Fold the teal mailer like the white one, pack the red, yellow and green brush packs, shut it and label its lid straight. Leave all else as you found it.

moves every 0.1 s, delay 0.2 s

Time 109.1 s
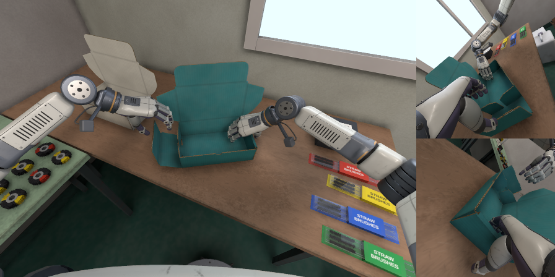C550 R537631367499594535401504487084t515497625i521596625m504596625r488597622l472597606e610583293 L460600350526596513405528485060t515491624i521416625m504416625r488415621l473413609e377578281 E503550

L497508503507502483500
L497510502507502484500e502518483
L496512502507503484500e506521485
L496512503507503483500e510525487
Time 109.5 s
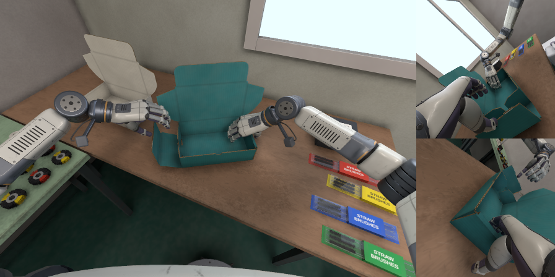C550 R537631367499594535401504487084t515497625i521596625m504596625r488597622l472597606e610583293 L460602350549584522415552492060t515491624i521416625m504416625r488415621l473413609e375584273 E503550

L498512503507502484500
L499508502504501491500
L500504502501501497500
hold
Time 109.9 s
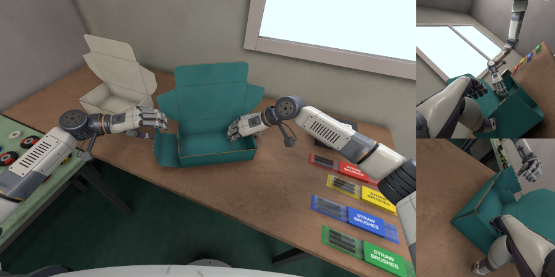C550 R537631367499594535401504487084t515497625i521596625m504596625r488597622l472597606e611583293 L459605351568568528429570501060t515491624i521416625m504416625r488415621l473413609e379594267 E503550

L500501501500500500500
hold
hold
L500501502
